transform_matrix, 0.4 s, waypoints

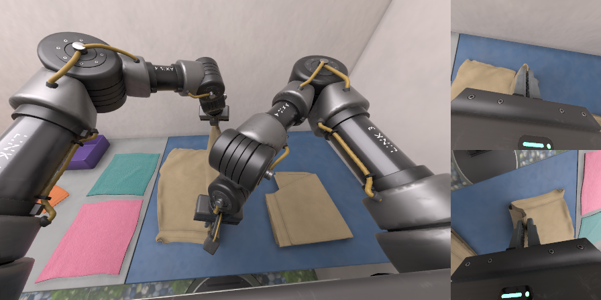R 285 26 162, 2 28 -96, 9 96 28, 8. L 691 -6 229, 58 -5 -81, -9 -100 -1, 3. Base. Camera 131 -6 621, 70 -5 -72, -7 -100 0
right matrix: -0.996 0.087 0.021 0.285 0.089 0.957 0.275 0.026 0.003 0.276 -0.961 0.162; gripper: 0.008
left matrix: 0.807 -0.093 0.583 0.691 -0.081 -0.996 -0.046 -0.006 0.584 -0.010 -0.811 0.229; gripper: 0.003
base: 0.000 0.000 0.000

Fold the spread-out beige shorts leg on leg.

right matrix: -0.990 0.138 0.035 0.286 0.142 0.953 0.266 0.010 0.004 0.269 -0.963 0.162; gripper: 0.000
left matrix: 0.804 -0.142 0.577 0.689 -0.122 -0.990 -0.074 -0.042 0.581 -0.011 -0.814 0.230; gripper: 0.000
base: 0.000 0.000 0.038
